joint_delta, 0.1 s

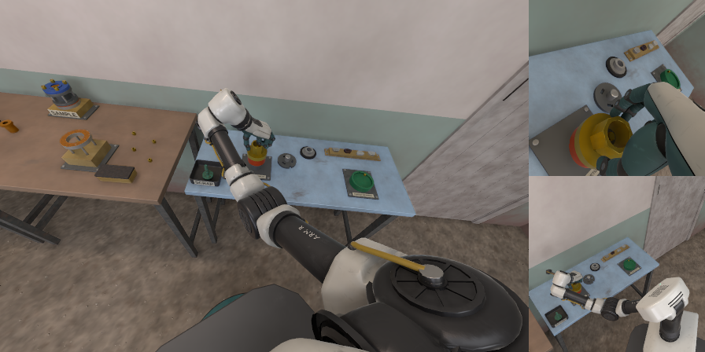R joints 54 -1 59 -39 -107 89, 598 -324 125, 0 0 -100, -15 -99 0, 51, tips 15 14 124, 24 80 126, 6 79 126, -10 41 58, -22 41 52. Torso joints 218. Base. Head -30 45. Camera 138 -43 655, 49 -35 -80, -49 -87 8

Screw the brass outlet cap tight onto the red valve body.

R419507651529590261503t500499500i500501500m501502500r500500505l501499504 B500500500
